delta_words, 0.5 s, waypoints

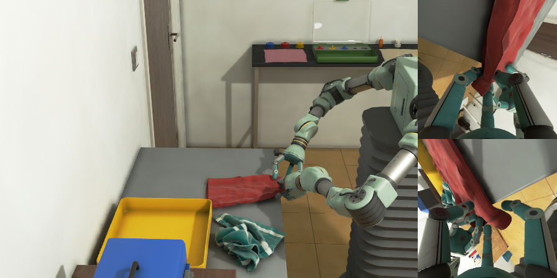R 258 1081 1788, -44 61 -66, 83 56 -4, 57, tips 0 -36 147, 32 19 147, -32 19 147. L 257 1076 1719, -29 62 73, -82 -55 14, 3, tips 0 9 148, 9 -5 149, -8 -4 148. Base. Camera 1891, -1 45 89, 100 2 0

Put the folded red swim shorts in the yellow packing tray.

R right 1 up 4 away 5 tipaway 0 close 20t500512500i491495500m509495500 L right 0 tipaway 0 open 42t500469478i461522462m539521463 B500500500
